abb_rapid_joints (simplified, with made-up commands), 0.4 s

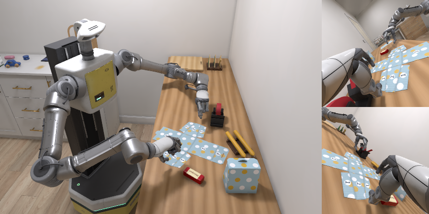R joints 37 56 -28 114 87 -44 -17, 651 -158 887, 23 44 -87, 41 76 50, 38, tips 13 13 127, 16 89 129, 7 47 80, -11 44 71. L joints 37 56 -27 114 89 -45 -19, 651 162 888, 23 -44 -87, -40 77 -50, 39, tips 13 -13 128, 16 -88 129, 7 -47 80, -11 -44 72. Torso joints 592. Base. Camera 994 -846 1643, -42 72 -55, 87 50 -1
T_ROB_R: MoveAbsJ [36.8,55.6,-27.8,114.2,87.3,-44.0,-16.9], v10, fine, tool0;
T_ROB_R: g_MoveTo 38.4;
T_ROB_R: Set_thumb [13.0,13.1,127.5];
T_ROB_R: Set_index [15.9,88.5,129.0];
T_ROB_R: Set_middle [6.7,46.8,80.0];
T_ROB_R: Set_ring [-10.7,43.5,71.4];
T_ROB_L: MoveAbsJ [36.9,55.9,-27.4,113.5,89.4,-44.6,-18.9], v10, fine, tool0;
T_ROB_L: g_MoveTo 38.5;
T_ROB_L: Set_thumb [13.0,-13.0,127.5];
T_ROB_L: Set_index [16.3,-88.3,128.8];
T_ROB_L: Set_middle [6.7,-47.1,79.9];
T_ROB_L: Set_ring [-10.8,-43.5,71.5];
Set_torso [591.6];
Set_base [0.0,0.0,0.0];

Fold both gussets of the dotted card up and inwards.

T_ROB_R: MoveAbsJ [34.2,53.8,-29.0,112.7,86.4,-42.2,-20.4], v100, fine, tool0;
T_ROB_R: g_MoveTo 38.5;
T_ROB_R: Set_thumb [12.6,13.2,127.4];
T_ROB_R: Set_middle [6.7,46.8,80.2];
T_ROB_R: Set_ring [-10.7,43.5,71.1];
T_ROB_L: MoveAbsJ [34.3,54.4,-28.2,111.4,89.6,-43.2,-23.4], v100, fine, tool0;
T_ROB_L: g_MoveTo 38.4;
T_ROB_L: Set_thumb [13.1,-12.7,127.5];
T_ROB_L: Set_index [16.3,-88.5,128.8];
T_ROB_L: Set_middle [6.7,-47.1,80.0];
T_ROB_L: Set_ring [-10.7,-43.5,71.6];
